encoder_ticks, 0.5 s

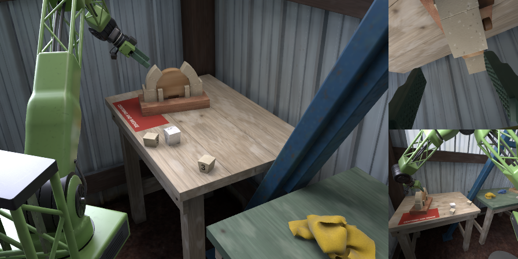R joints -20 46 85 -56 59 -61, 982 161 236, 32 -64 -70, 90 43 1, 71. Torso joints 642. Base. Camera -512 -571 815, 82 29 -49, 31 -95 -4
1817,2566,3020,1416,2717,1359,71,642,0,0,2048

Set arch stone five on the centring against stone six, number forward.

1856,2557,3058,1660,2803,1532,76,642,0,0,2048
